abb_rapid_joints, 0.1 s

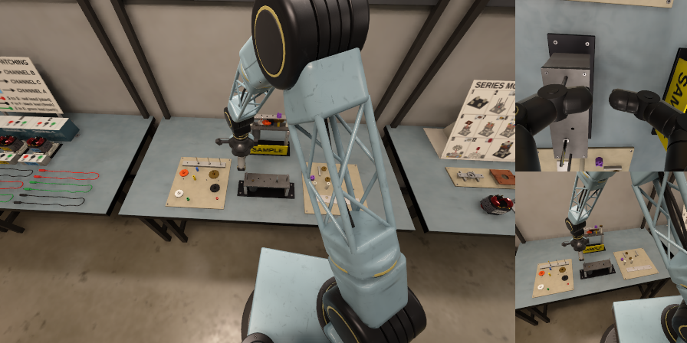R joints -38 37 -2 110 -1 30 30, 576 380 1027, 6 1 -100, 99 13 6, 15, tips 0 -21 158, 30 125 157, 0 18 160, -30 124 158. Torso joints 651. Base. Camera 11 216 1791, 56 10 -82, 17 -98 0
MoveAbsJ [-38.4,37.0,-1.8,109.5,-0.7,30.3,30.2], vmax, fine, tool0;
g_MoveTo 15.3;
Set_thumb [0.0,-20.6,157.7];
Set_index [30.3,124.5,157.2];
Set_middle [0.0,18.0,160.1];
Set_ring [-30.3,123.7,158.0];
Set_torso [650.7];
Set_base [0.0,0.0,0.0];

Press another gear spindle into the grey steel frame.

MoveAbsJ [-41.6,40.3,-2.1,103.4,-0.4,33.1,33.1], vmax, fine, tool0;
g_MoveTo 15.1;
Set_thumb [0.0,-20.2,157.5];
Set_index [30.3,124.5,157.4];
Set_middle [0.0,17.9,160.2];
Set_ring [-30.3,125.9,156.3];
